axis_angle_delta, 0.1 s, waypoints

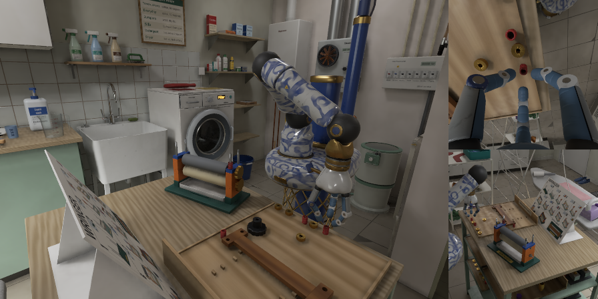R 394 303 63, 0 -1 -100, -66 75 -1, 29, tips 0 -22 147, 20 11 146, -20 11 147. Base. Camera 1005 517 444, -66 -69 -30, -72 69 1

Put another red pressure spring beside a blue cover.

position: 0.0 0.0 -2.5; rotation: -0.24 0.38 -0.90 0.4; gripper: 2.7; thumb: 0.0 0.1 0.0; index: -0.1 0.0 0.0; middle: 0.1 -0.1 0.0
base: 0.0 0.0 0.0
